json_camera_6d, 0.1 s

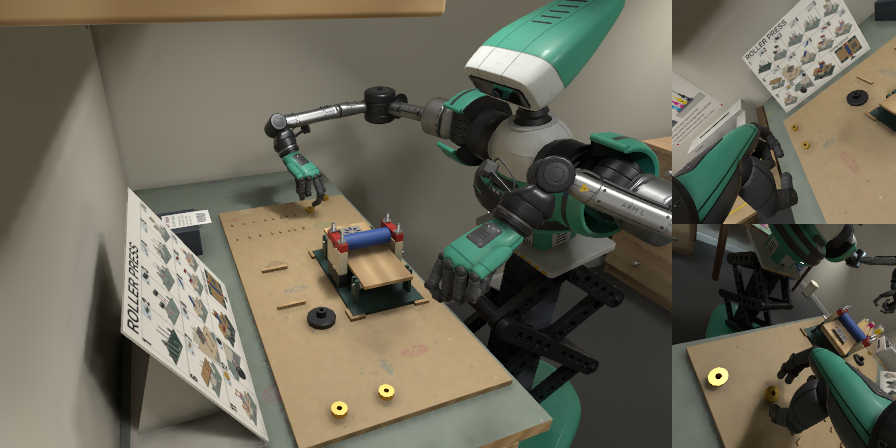R -76 -72 1313, 0 88 47, 78 30 -56, 38, tips 15 20 124, 24 73 125, 6 73 125, -10 40 66, -21 39 60. L 184 115 697, -2 88 47, 93 -16 32, 12, tips 17 -28 107, 17 -66 108, 7 -43 74, -10 -40 66, -21 -39 59. Base. Camera 1415, 1 -88 -47
{"right": {"position": [-0.076, -0.072, 1.313], "rotation": [0.632, -0.365, 0.684, 0.775, 0.301, -0.555], "gripper": 0.038, "thumb": [0.015, 0.020, 0.124], "index": [0.024, 0.073, 0.125], "middle": [0.006, 0.073, 0.125], "ring": [-0.010, 0.040, 0.066], "little": [-0.021, 0.039, 0.060]}, "left": {"position": [0.184, 0.115, 0.697], "rotation": [-0.359, -0.447, 0.819, 0.933, -0.156, 0.324], "gripper": 0.012, "thumb": [0.017, -0.028, 0.107], "index": [0.017, -0.066, 0.108], "middle": [0.007, -0.043, 0.074], "ring": [-0.010, -0.040, 0.066], "little": [-0.021, -0.039, 0.059]}, "base": [0.000, 0.000, 0.000]}

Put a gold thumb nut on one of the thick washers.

{"right": {"position": [-0.076, -0.069, 1.314], "rotation": [0.632, -0.366, 0.683, 0.775, 0.305, -0.554], "gripper": 0.038, "thumb": [0.015, 0.021, 0.124], "index": [0.024, 0.073, 0.125], "middle": [0.006, 0.073, 0.125], "ring": [-0.010, 0.040, 0.066], "little": [-0.021, 0.040, 0.060]}, "left": {"position": [0.184, 0.115, 0.697], "rotation": [-0.359, -0.447, 0.819, 0.933, -0.156, 0.324], "gripper": 0.013, "thumb": [0.017, -0.028, 0.107], "index": [0.017, -0.066, 0.108], "middle": [0.007, -0.043, 0.074], "ring": [-0.010, -0.040, 0.065], "little": [-0.020, -0.039, 0.059]}, "base": [0.000, 0.000, 0.000]}
